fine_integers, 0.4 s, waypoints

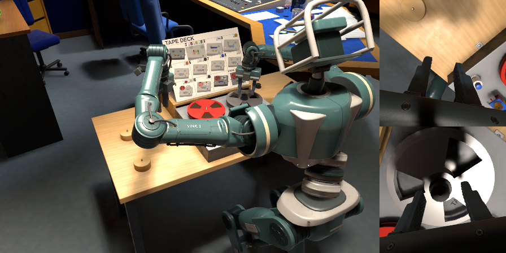R 472 -76 136, 0 0 -100, -72 -69 0, 52. L 350 399 253, 1 0 -100, 52 -85 0, 32. Base. Camera -546 699 838, 74 -34 -59, -43 -90 -2
47245,-7606,13649,-28878,12361,-30,5249,35027,39895,25288,30237,8471,100,3212,0,0,0

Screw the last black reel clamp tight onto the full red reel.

47651,-22694,14011,-29982,9231,17,5249,35033,39858,25307,30243,8471,101,3212,-2,18,-1
